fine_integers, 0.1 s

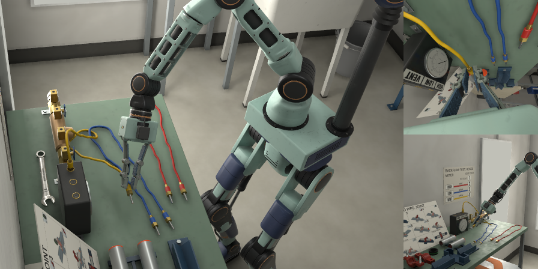R 569 -74 957, 48 49 -73, -87 40 -30, 14. Camera 1224 813 2307, -50 -49 -71, -78 61 13
56949,-7418,95703,-14043,19369,1576,1434

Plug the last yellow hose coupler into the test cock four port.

53682,-10903,98103,-15136,18417,-556,7
